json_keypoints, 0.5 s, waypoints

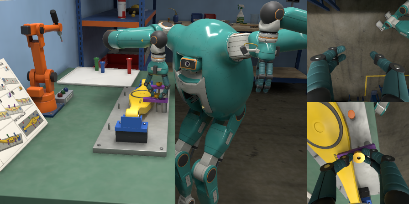R 377 36 903, 0 -1 -100, -51 86 0, 19, tips 0 -18 145, 12 17 146, -12 20 146. L 296 464 1034, 0 -1 -100, -76 -65 1, 59, tips 0 39 145, 12 -38 147, -12 -38 147. Base. Camera 1238 979 1330, -63 -70 -34, -75 66 3
{"right": {"points": [377.5, 37.3, 1022.6, 386.9, 19.7, 902.7, 366.9, 53.1, 902.5], "thumb": [0.0, -18.0, 144.9], "index": [11.5, 16.5, 146.1], "middle": [-11.5, 19.5, 146.1]}, "left": {"points": [296.5, 465.3, 1153.6, 266.2, 437.7, 1034.0, 326.3, 489.7, 1033.2], "thumb": [0.0, 38.8, 145.5], "index": [11.5, -37.9, 146.9], "middle": [-11.5, -37.6, 146.6]}, "base": [0.0, 0.0, 0.000]}

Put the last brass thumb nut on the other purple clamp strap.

{"right": {"points": [375.4, 38.7, 1019.5, 368.2, 28.0, 899.6, 380.7, 48.9, 899.4], "thumb": [0.0, -2.1, 138.1], "index": [11.5, 5.4, 142.1], "middle": [-11.5, 6.6, 141.5]}, "left": {"points": [296.6, 465.4, 1153.7, 265.9, 437.5, 1034.2, 326.8, 490.2, 1033.4], "thumb": [0.0, 39.7, 145.4], "index": [11.5, -38.6, 146.9]}}
